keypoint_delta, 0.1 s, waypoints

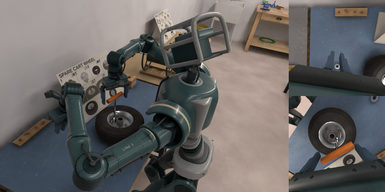R -81 634 892, 1 100 0, -82 0 -58, 110. L -279 651 673, -33 94 5, 54 14 83, 17. Base. Camera 844, 6 56 83, 100 -10 0

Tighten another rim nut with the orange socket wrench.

R499500500448500499554499504 L499500500502500500502500501 B500499500
